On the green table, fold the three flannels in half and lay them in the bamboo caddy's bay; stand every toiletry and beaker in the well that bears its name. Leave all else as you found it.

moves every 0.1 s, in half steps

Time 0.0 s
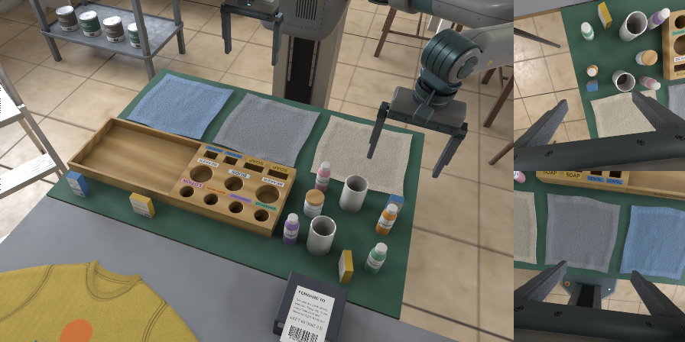C549 R495656488500600500407500538128e412602490 L579659393500600500407500538128e648603442

R499498502500500500460 L499498502500500500460
R499500502500502500460 L495498507500502500460
R497502501500506500460 L492500514500506500460
R496506500500514500468 L484504524500514500460
R496510500500520500500 L478508532500520500468
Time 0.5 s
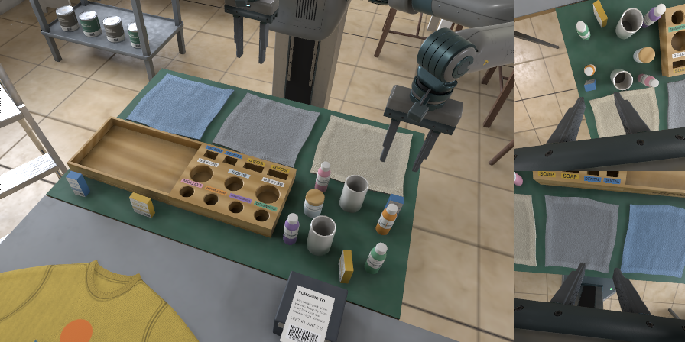C549 R495657488500600500409500542056e412602490 L577660395500600500409500542056e648604441

R494514498500526500500 L470512541500526500500
R493518495500532500500 L463514552500532500500
R492522494498538499500 L460516559500536500500
R492522494498540499500 L457518562500540500500
R493522495498540499500 L457518562500540500500
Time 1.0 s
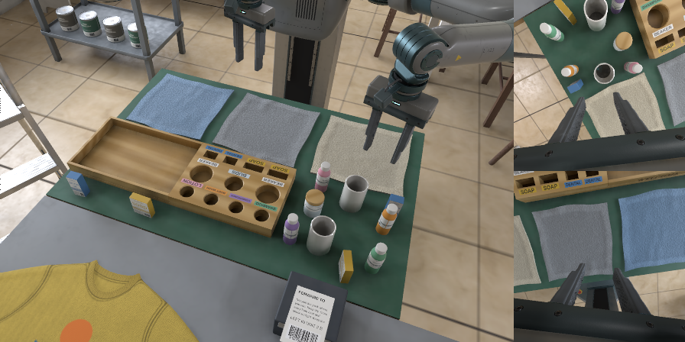C549 R494661486500600500423500563056e410604491 L569664406500600500422500563056e647605441

R494522493500540500500 L454518563500540500500
R492522492500540500500 L456518564502540501500e481500488
R492522492500540500500 L456518564502540501500
R492522494500538500500 L457518562502540501500
R492522494500538500500 L457518562500540500500
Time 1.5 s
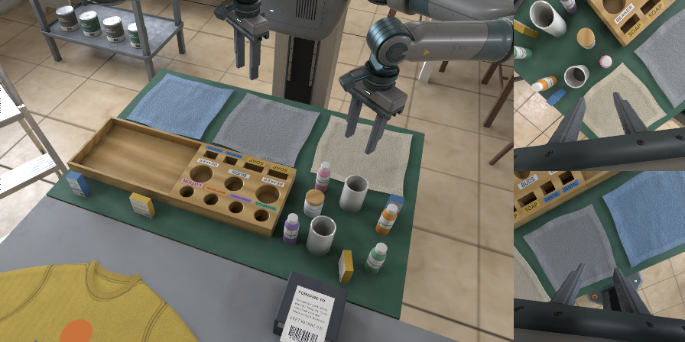C549 R492666484500600501444499583056e409606491 L560668418500600500444500583056e643605438

R492522494500540500500e491506507 L455518561500540500500
R492522494498540499500 L457518562500540500500
R492522494498540499500 L457518562502540501500
R493522495498538499500 L456518564502538501500
R494522493500538500500 L454518563502538501500
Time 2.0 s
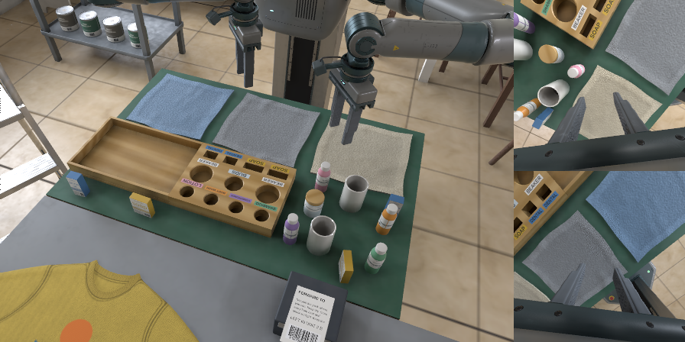C549 R491671483500600500470500595056e407608493 L551672431500600500470500595056e636607434

R492522492500540500500 L455518561500540500500
R492522494500540500500 L457518562500540500500e451502477
R492522494500540500500 L456518564500540500500e449504477
R492522494500540500500 L456518564500540500500e445504477
R492520492500540500500 L457518562502540501500e442508478
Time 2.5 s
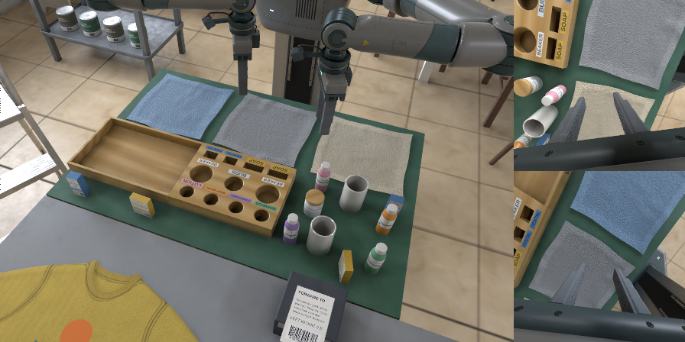C549 R489676481500600501499499600056e406610493 L542677444501600500498500600056e626607429

R492522492499540502500 L457520562502540501500e439506479
R494522493497540501500 L457520562502540501500e435510479
R494528493498538499500 L456524564500540500500
R493534495498538499500 L457532562500540500500
R493550495500536500500 L461548557499534502500
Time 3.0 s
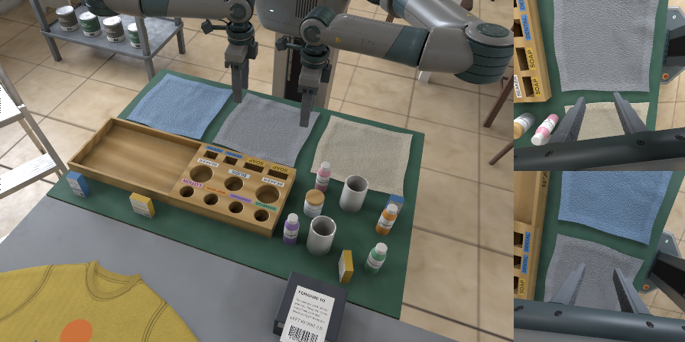C549 R488682479500600500527500596056e405614494 L533682456501600500527500596056e612609425

R495568496500530500500 L467566547499528502500
R497578497500520500500 L478576532502520501500
R498576499 L489574517
R499564502 L497562507
R501550503e498534504 L500548504
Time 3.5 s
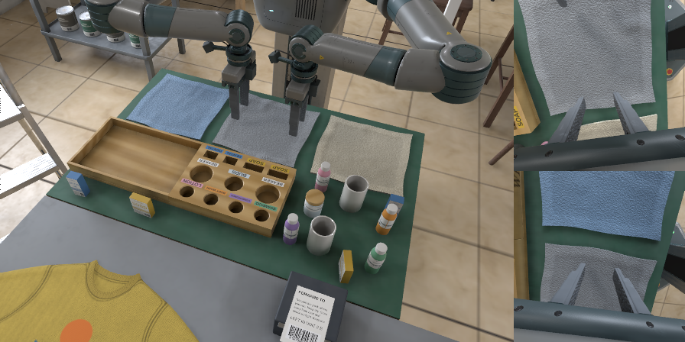C549 R487697478500600501538499593056e405625494 L529697461501600501538499593056e604620423

R501532503e499516502 L501532503
Re499510502 L499516502
L499506502
hold
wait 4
L500496504
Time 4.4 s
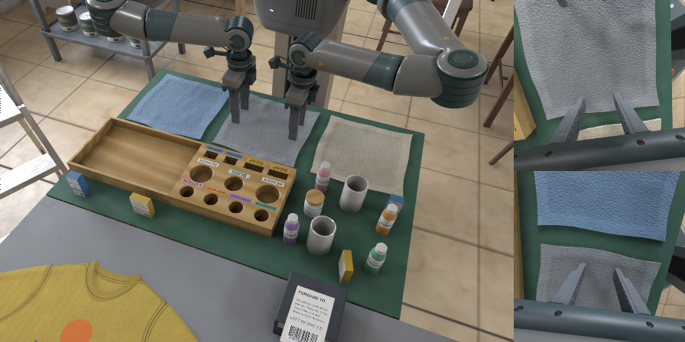C549 R487700478500600500538500593056e405627494 L529700461500600501538499593056e604623423

R499496502
hold
hold
hold
R501502503 L500502500
R501506503 L500506500
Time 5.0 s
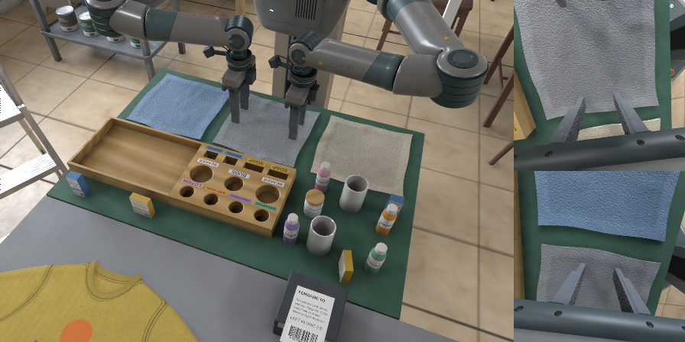C549 R487700478500600500538500593056e405627494 L529700461500600501538499593056e604623423

R502512501 L500512500
R500516500 L500516500
R500518500 L502518501
R499518502 L502518501
R501516503 L502516501
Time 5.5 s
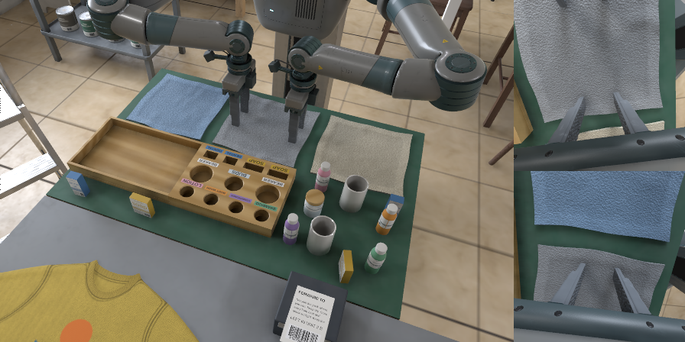C549 R487704478500600500538500593056e405630495 L529703461500600501538499593056e604625423

R502512501 L500512500
hold
L500504500
hold
hold
R502504501500500500497 L500504500500500500497
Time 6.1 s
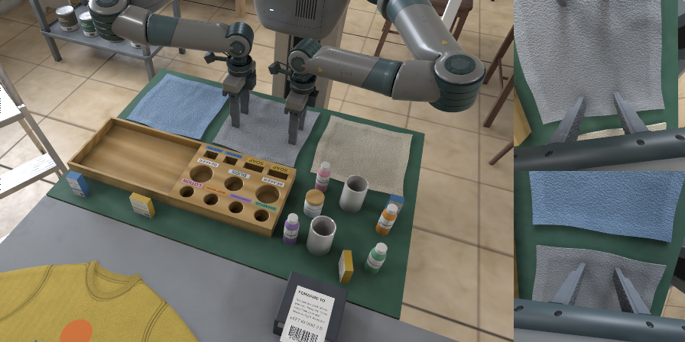C549 R487705478500600500538500593056e405631495 L529705461500600501538499593056e604626423

R502504501500500500508
R502506501500500500497
L502504501500500500497
R502504501500500500497
L501504503500500500497
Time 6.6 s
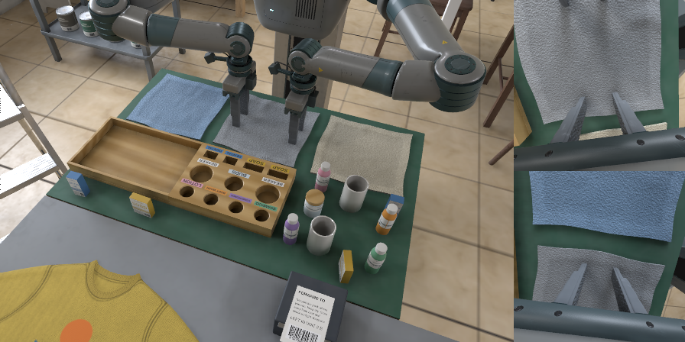C549 R487705478500600500538500593049e405630494 L529705461500600500538500593051e604626423

R501504503500500500497
L501504503500500500497
R501504503498500499497
L501504503500500500497
R500506500501500498497
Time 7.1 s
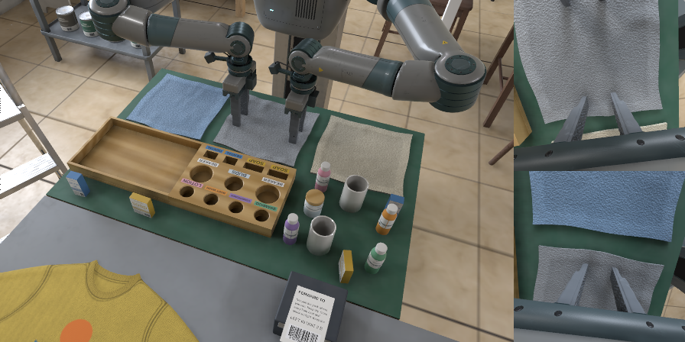C549 R488705478500600500538500593045e405631494 L529705461500600500538500593045e604626423

L502504501500500500497
R500504500500500500497
L502504501500500500497
R501504503500500500497
R501504503500500500500 L501504503500500500497
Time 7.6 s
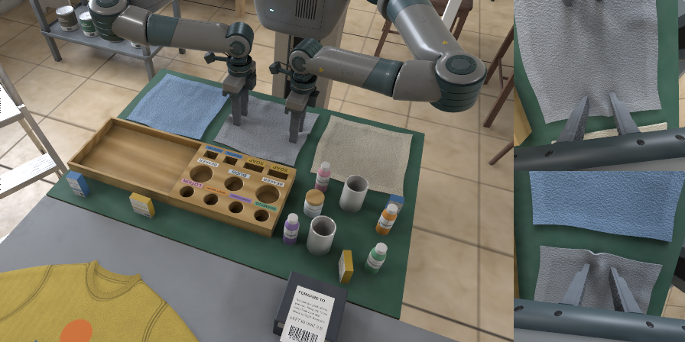C549 R488705478500600500538500593039e405631495 L529705461499600500538500592041e604626423

R501506503500500500497
L501504503499500497497
R501504503500500500497
L500504500500500500497
R499504502500500500497
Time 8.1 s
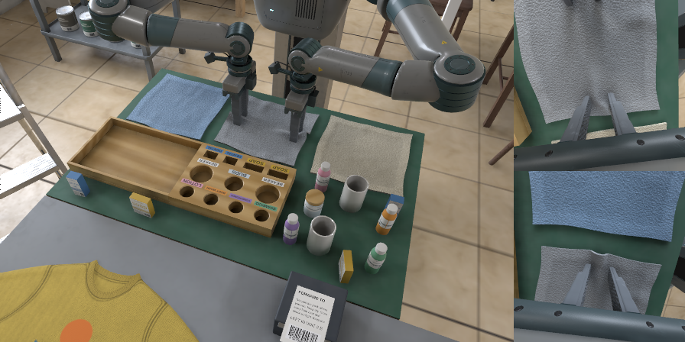C549 R488705478500600500538500593035e405631494 L529705461500600500538500592034e604626423

L500504500500498500497
R499506502500500500497
L502504501500500500497
R499504502500500500497 L502504501500500500500
L501504503500500500497
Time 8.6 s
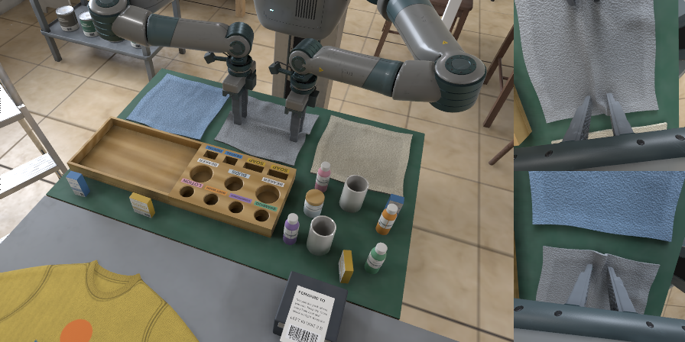C549 R488705478500600500538500593028e405631495 L529705461500600500538500593030e604626423

R499504502500500500497
L501504503500500500497
R499506502500500500497
L500504500500500500497
R499504502500500500497
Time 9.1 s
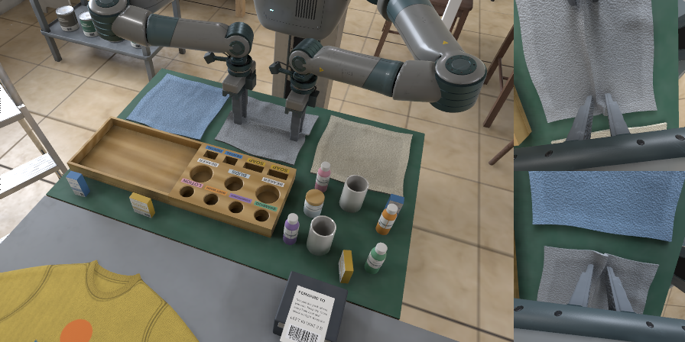C549 R488705478500600500538500593024e405631495 L529705461499600500538500593023e604626423

L500504500499500497497
R499504502500500500497
L501504503500500500497
R499506502500500500497
L501504503500500500497
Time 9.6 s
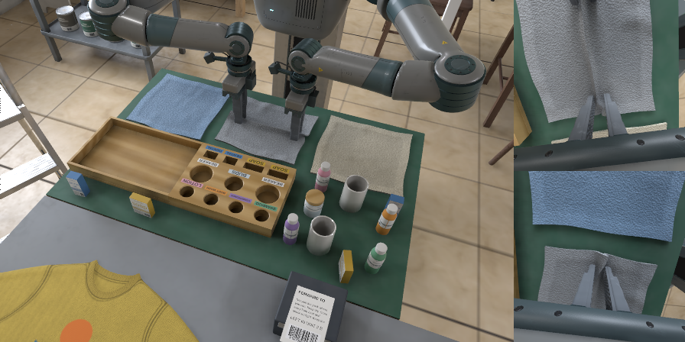C549 R488705478500600500538500593018e405631495 L529705461500600500538500593019e604626423

R501504503500500500497
L500504500500500500497
R499504502500500500497
hold
R499506502500500500497 L502504501500500500497
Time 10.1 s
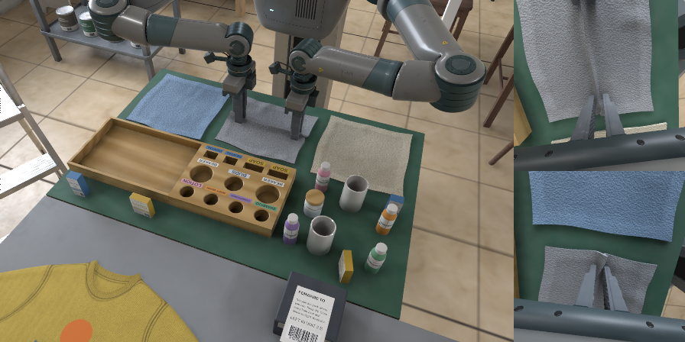C549 R488704478500600500538500593014e405631495 L529705461500600500538500593015e604626423

hold
R501504503500500500497 L501504503500500500497
hold
hold
hold
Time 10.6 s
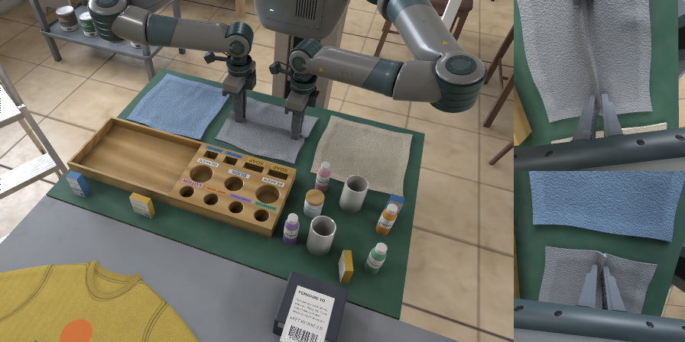C549 R488705478500600500538500592010e405631495 L529705461500600500538500593011e604626423

R501506503500500500497 L500504500498500499497
R501504503
R499502502502500501497 L502500501500500500497
R499496502 L502494501
R501490503 L501488503
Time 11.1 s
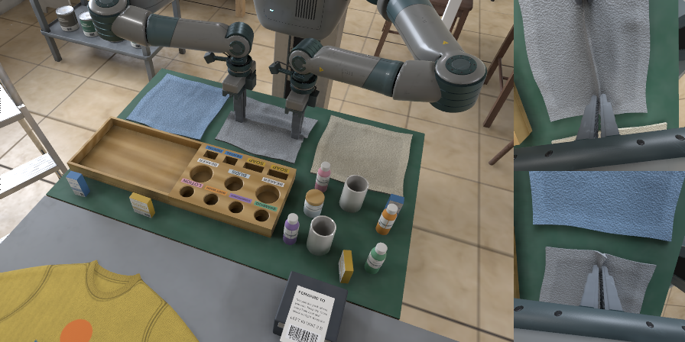C549 R488704478500600500538500592004e405631495 L529704461499600500538500593005e604626423

R501482503 L501482503e498482499
R501474503 L501472503499500497497
R498466504500500500505 L501466503
R498460504 L499460502
R497456501 L497456501500500500505
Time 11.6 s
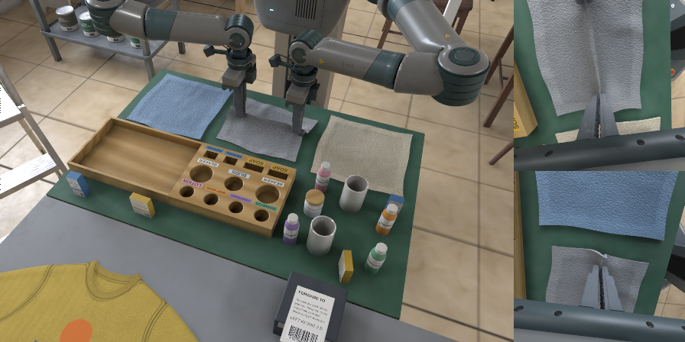C549 R488698478500600500538499592005e405627494 L529698461500600500537500593004e604621423

R496448498e496460500 L496450498
R494442498 L494442498
R492436499 L494436498
R490432498 L491432496
R488432497 L491430496
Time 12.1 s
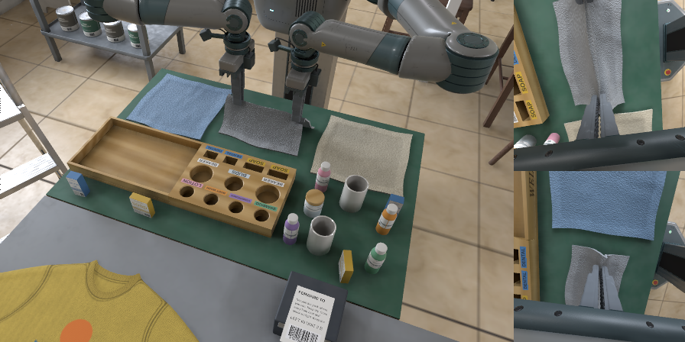C549 R486686477500600500538500592005e404618495 L528686460500600500537500593005e604613423

R489430495 L489430495
R489430495 L490430498
R489430495 L490430498
R490438498 L491436496
R492446499 L493446497e498460506
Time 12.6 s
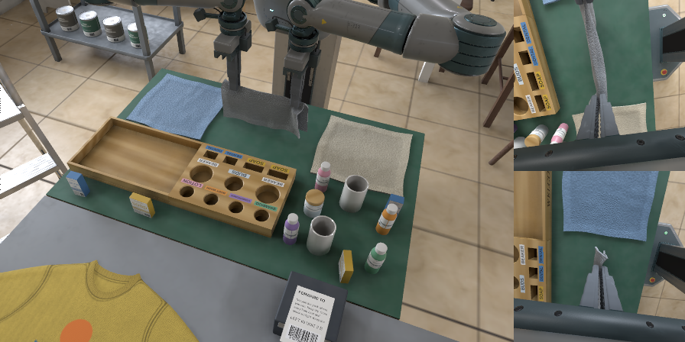C549 R484672476500600500538499592005e402609497 L525672459500600500537500593005e603604424

R494458500e496468509 L494458498e496470505
R496468500 L496468500e498476504
R496480498 L497480501e497490501
hold
R499496502
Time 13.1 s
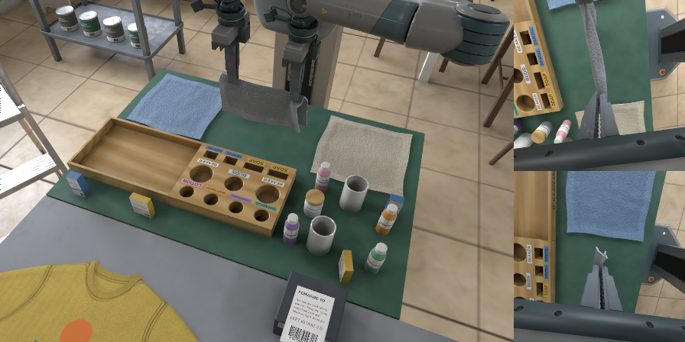C549 R483667475500600501538499592005e402604498 L525667458500600500537500593005e602599424

hold
hold
hold
hold
hold
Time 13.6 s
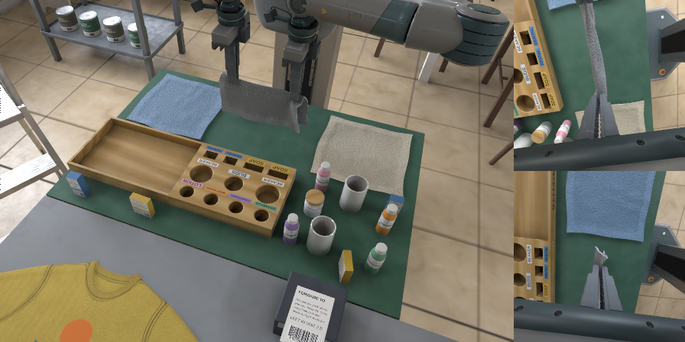C549 R483667476500600501538499592005e402603498 L525667458500600500537500593005e602599424

hold
hold
hold
hold
hold
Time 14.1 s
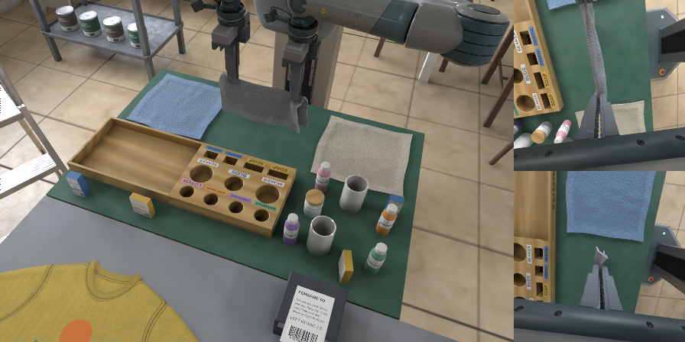C549 R483667476500600501538499592005e402603498 L525667458500600500537500593005e602599424

hold
hold
hold
hold
hold
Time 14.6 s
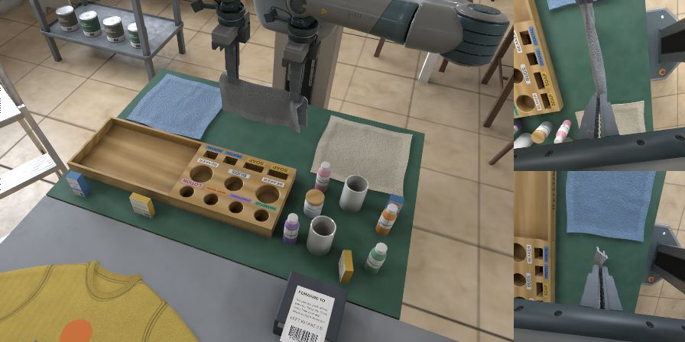C549 R483667476500600501538499592005e402603498 L525667458500600500537500593005e602599424

hold
hold
hold
hold
hold
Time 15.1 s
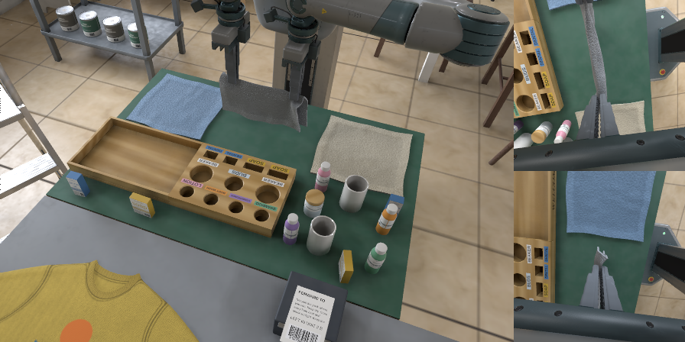C549 R483667476500600501538499592005e402603498 L525667458500600500537500593005e602599424

hold
hold
hold
hold
R494498500 L494498500
R486496498 L486496498
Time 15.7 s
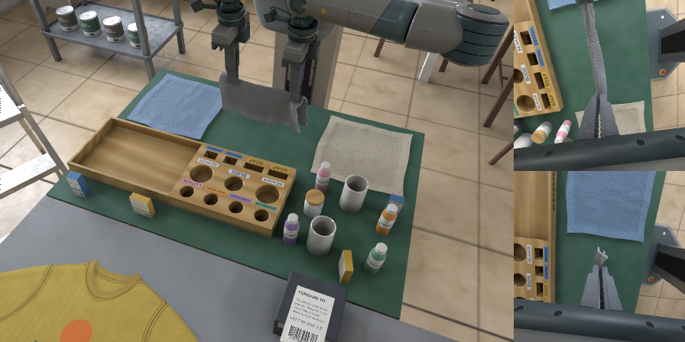C549 R483667475500600501538499592005e402603498 L524667458500600500537500593005e602599424

R473496497 L475496498
R465494496 L467494497
R455492494 L455492494
R445490492500498500500 L447490493
R435490490 L436490488
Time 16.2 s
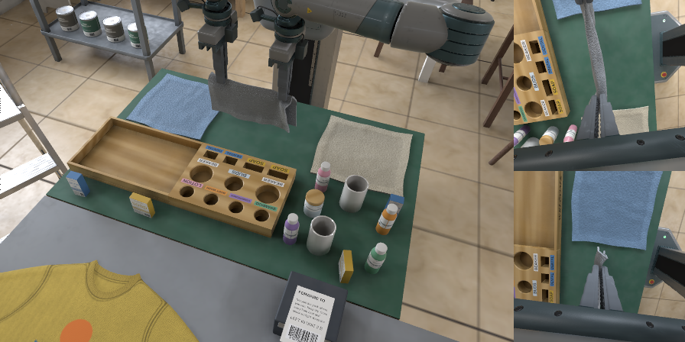C549 R474666474501600501538499593005e396604504 L516665457500600500537500593005e595598424

R426488486 L427488489
R421488486 L423488487
R419488486 L421488486
R420488484 L420488484499498502500
R419488481499498502500 L421488482
